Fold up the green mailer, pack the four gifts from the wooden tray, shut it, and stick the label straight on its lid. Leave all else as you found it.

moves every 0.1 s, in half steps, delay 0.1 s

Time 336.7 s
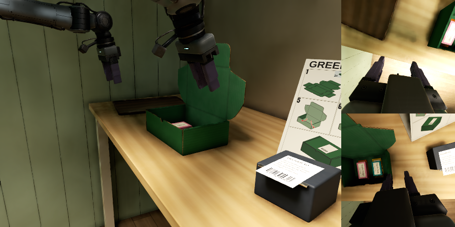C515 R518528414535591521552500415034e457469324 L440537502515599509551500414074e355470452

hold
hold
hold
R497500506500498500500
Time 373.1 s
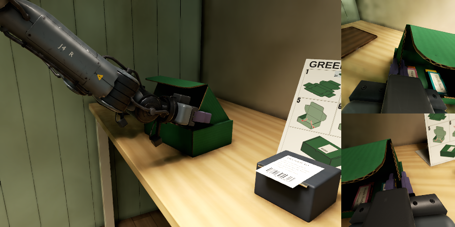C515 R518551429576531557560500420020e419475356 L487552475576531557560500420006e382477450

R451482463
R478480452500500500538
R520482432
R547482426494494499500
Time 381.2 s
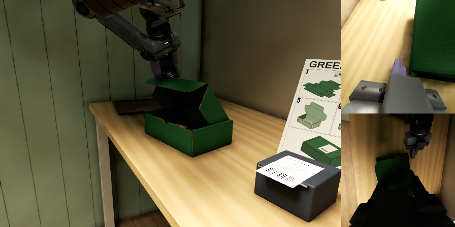C515 R491526462514590541574463556058e472476353 L515563491554574460422526443000e419464513

R496516498
R494530495
R494536495
R494538495
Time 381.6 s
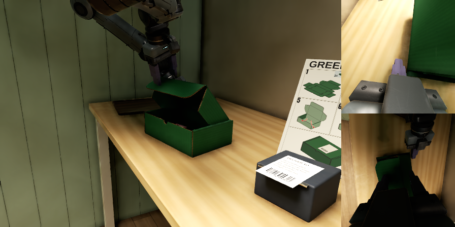C515 R490531462514590541574463556058e474475352 L514563491554574460422526443000e418465514

R498538498
R502538502
R504538504
R504538502
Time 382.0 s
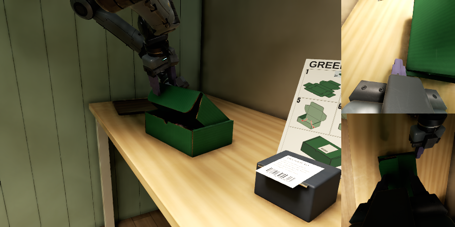C515 R490539462514590541575463556058e476474352 L514563491554574460422526443000e418465514

R504536502
R504536502
R504536500
R502534500
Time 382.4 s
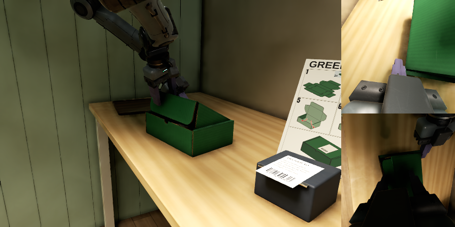C515 R490547461513590541575464556059e477474353 L514563491554574460422526443000e418465514

R500522500 L498500498
hold
hold
hold
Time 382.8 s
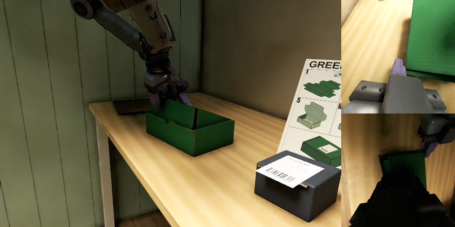C515 R490550461514590541574463556059e477474353 L514563491554574460422526443000e418465514

R498506500493502507505
R496510498489504515500
R496514496486502519500
R494516495486500521500
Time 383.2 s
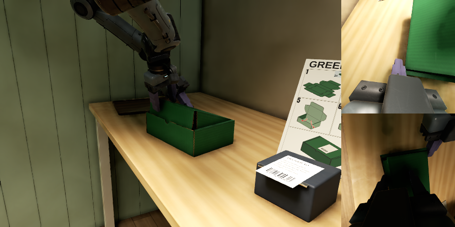C515 R489551461507593535578473556058e474475357 L514563491554574460422526443000e418465514

R493516493486500521500
R493514493484500519500
R494512495484500519500
R496512498486500521500
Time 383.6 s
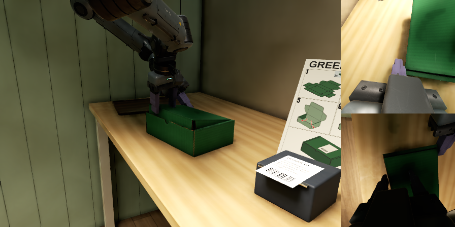C515 R488554460493597525581490558064e472476367 L514563491554574460422526443000e417465514

R500510500486500521500
R500510500484500519500
R500508500486500519500
R500508500486500519500
